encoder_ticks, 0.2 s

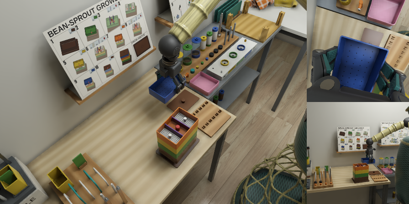R joints 121 23 50 103 -70 -63 -7, 733 -52 961, 5 -8 -100, -96 29 -7, 100. Torso joints 641. Base. Camera 399 642 1767, 34 -54 -77, -89 -45 -8
3422,2307,2614,3224,1250,1333,1965,100,641,0,0,2048

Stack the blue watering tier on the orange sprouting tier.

3445,2285,2643,3235,1286,1310,1983,92,641,0,0,2048
